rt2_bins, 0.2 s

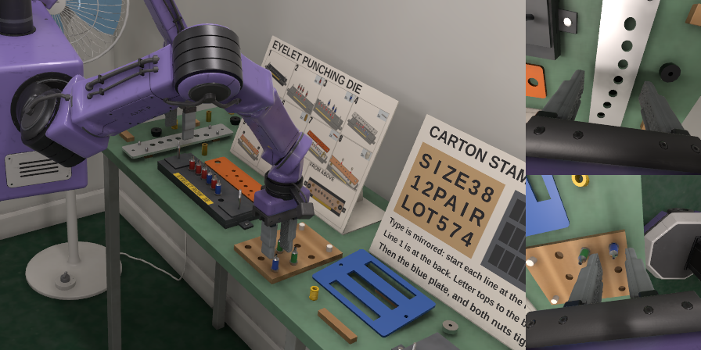R 448 -294 67, 0 0 -100, -98 -18 0, 32. L 456 263 52, 0 0 -100, -18 98 0, 72. Base. Camera -154 -1363 902, 40 77 -49, 90 -42 8

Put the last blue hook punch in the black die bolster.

0 128 127 115 128 128 128 169 128 128 128 128 128 128 61 128 128 128
